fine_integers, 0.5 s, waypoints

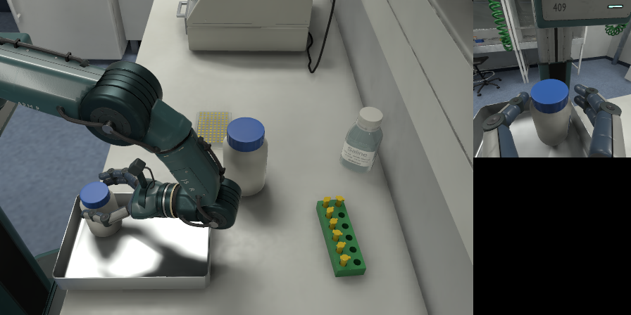R 320 -101 91, -97 20 -17, 20 98 0, 65, tips 0 -41 122, 10 38 123, -10 39 123. Camera 566 -572 689, 0 69 -72, 100 1 1
32021,-10126,9065,-1752,-17375,-1467,6461,0,-4095,12218,967,3755,12285,-967,3859,12312

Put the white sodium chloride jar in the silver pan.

34921,-8945,16603,-1859,-18717,-1381,8934,0,-5237,12218,967,5154,12285,-967,5138,12313
